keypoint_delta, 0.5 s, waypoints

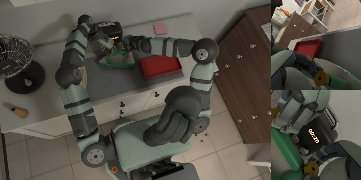R 43 873 541, 2 100 1, -46 0 89, 21, tips 13 22 104, 20 56 105, 6 55 105, -8 33 54. L -63 870 512, 1 100 0, -96 1 26, 21, tips 11 -23 104, 20 -57 105, 5 -56 105, -8 -34 54. Base. Camera 1016, 9 94 32, 100 -10 0

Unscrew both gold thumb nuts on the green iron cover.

R499500500508499535494500465t501510497i500495499m500498499r500500496 L501498498523501471478501530t503488497i499506499m500505498r500500496 B500500500
